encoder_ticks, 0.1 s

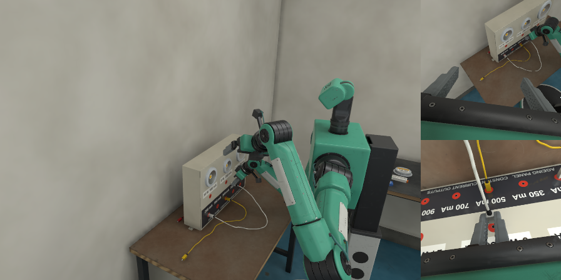R joints 8 -6 -17 124 -20 -103 21, 528 -151 175, 53 -13 -84, 24 97 0, 12. L joints 14 81 42 123 -61 89 -18, 387 387 615, 56 -54 -63, -81 -54 -25, 110. Torso joints 741. Camera 206 1312 1048, 28 -88 -38, -95 -31 1
2136,1975,1851,3461,1818,877,2286,12,2205,2967,2530,3452,1359,3065,1842,110,741

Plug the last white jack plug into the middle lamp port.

2145,1977,1860,3450,1824,882,2283,0,2205,2967,2529,3452,1359,3065,1842,110,741
